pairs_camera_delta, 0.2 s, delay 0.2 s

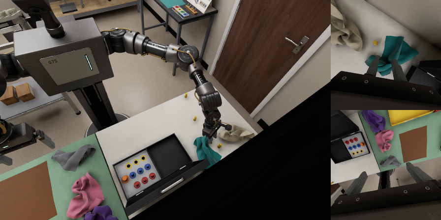R -417 132 526, -5 54 84, -89 35 -28, 110. L 264 162 952, 22 71 67, -67 60 -43, 35. Base. Camera 1835, 5 -54 -84

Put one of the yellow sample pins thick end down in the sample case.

R: position x=+0 y=+0 z=+0 | L: position x=+66 y=+24 z=+37 rotation rx=-1.4 ry=-0.4 rz=-3.8 | base forward=+0 left=+0 turn_left=+0.0
